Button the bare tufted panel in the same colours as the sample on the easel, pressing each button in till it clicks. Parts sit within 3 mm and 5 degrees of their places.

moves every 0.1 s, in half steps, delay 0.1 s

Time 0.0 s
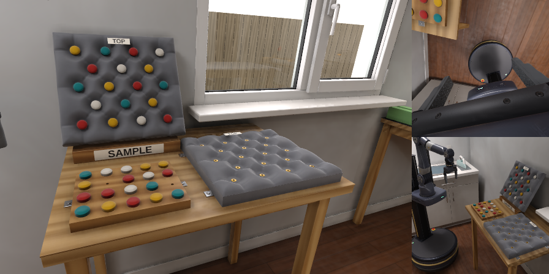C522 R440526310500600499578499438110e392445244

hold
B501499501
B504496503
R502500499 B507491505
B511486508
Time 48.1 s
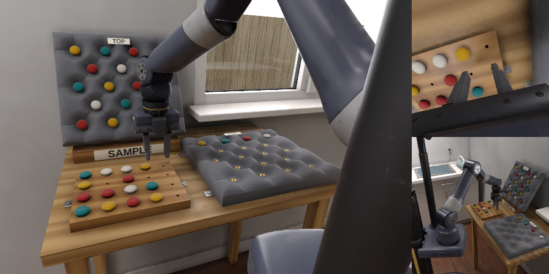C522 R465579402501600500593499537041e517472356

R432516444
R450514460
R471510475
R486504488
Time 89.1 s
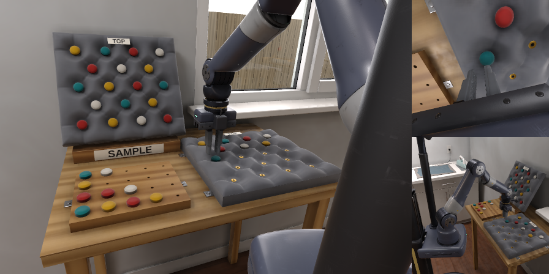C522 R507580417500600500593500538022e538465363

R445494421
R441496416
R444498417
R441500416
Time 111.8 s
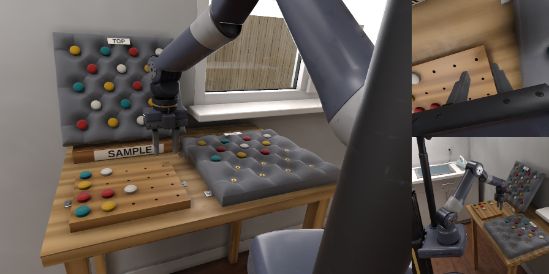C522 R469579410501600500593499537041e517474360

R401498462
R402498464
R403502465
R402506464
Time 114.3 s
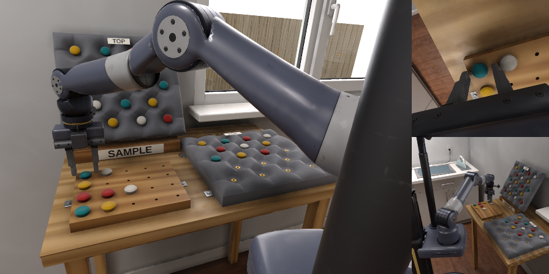C522 R424588395501600500593500537041e493500355

hold
hold
R502498499500500500479
hold
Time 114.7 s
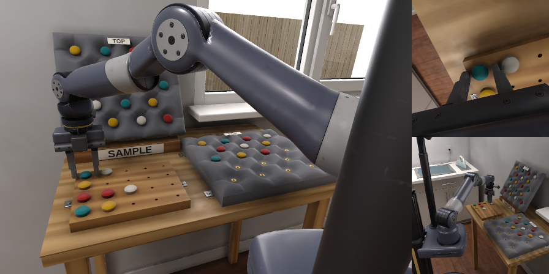C522 R424589395500600500593500537041e493501355

hold
hold
R503496498
R503484498
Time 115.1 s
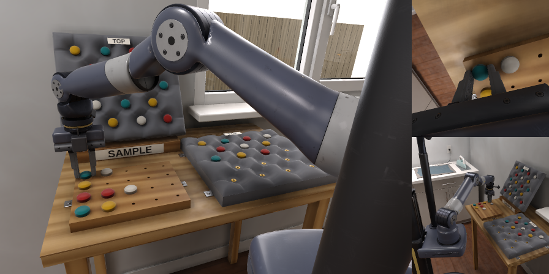C522 R424589395501600500593499537028e493501355

R502470499
R502454499
R506444501
R523448507
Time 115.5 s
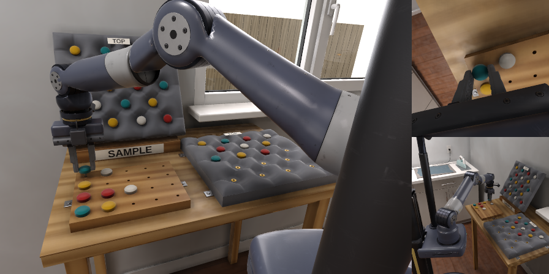C522 R424584395501600500593500537028e494498355

R547460515
R570474522
R587484529
R598492533
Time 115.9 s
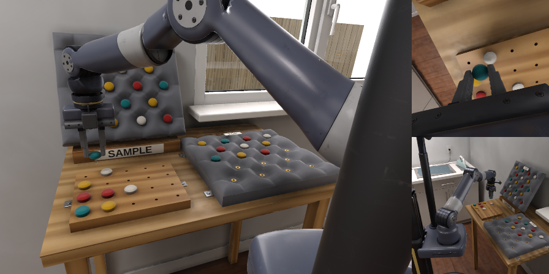C522 R433575398500600500593500537028e500488355

R602496535
R602498535
R604498534
R601498534
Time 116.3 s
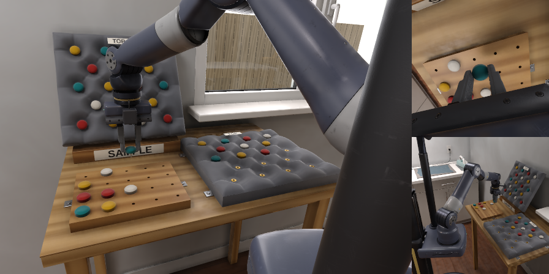C522 R454574406500600500593500537028e513477358

R602498535
R601500534
R601500534
R602498535
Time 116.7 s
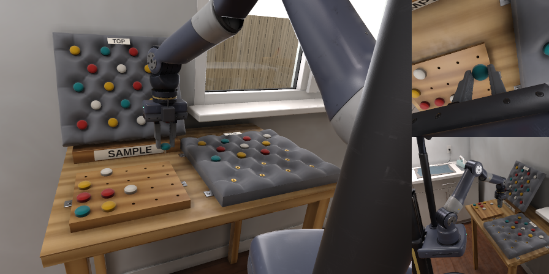C522 R476574413500600500593500537028e524470360

R605498536
R604498534
R601498534
R601498534
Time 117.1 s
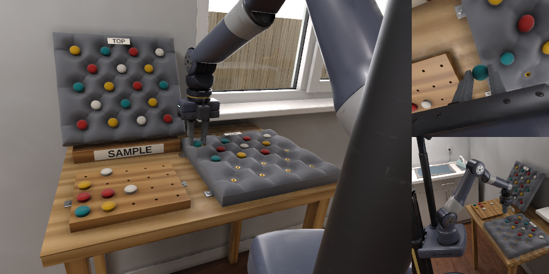C522 R501574422500600499593500537028e538465364

R604498534
R604498534
R602498535503500500500
R602500535
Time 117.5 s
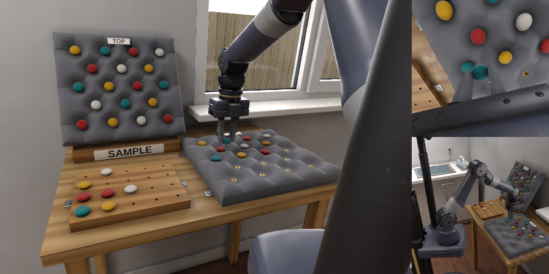C522 R523574430500600499593500538028e548464367

R604500534
R600498532
R601498534
R602498535
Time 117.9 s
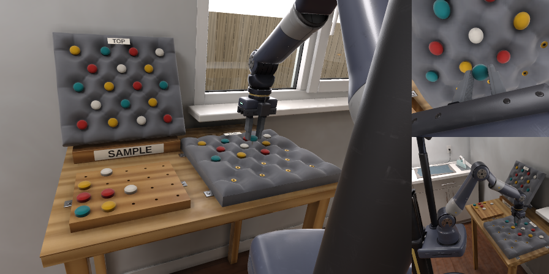C522 R543574437499600500593501538028e555465370

R601498534
R596498530
R583498527
R563498520
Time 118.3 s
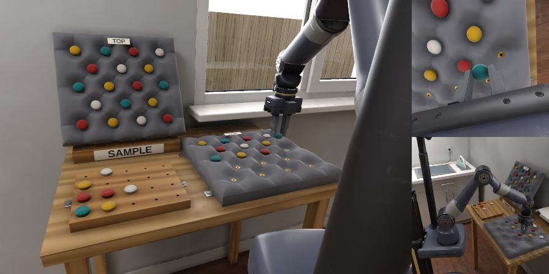C522 R564574444499600500593501538028e565467374

R540500513
R516498505
R504498499
hold
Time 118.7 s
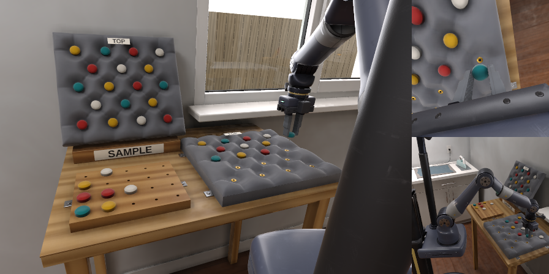C522 R574574448500600500593500538028e569469376

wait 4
R499500498
hold
hold
hold
R502522499
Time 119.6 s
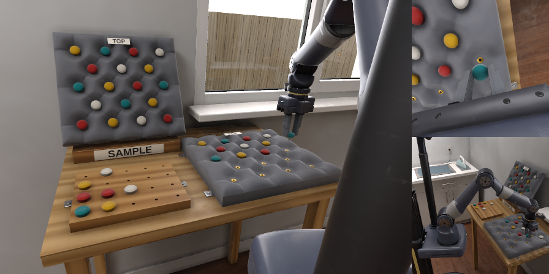C522 R573574447500600500593500537028e569469376

R500544500
R500546500
R500532500
R500522497
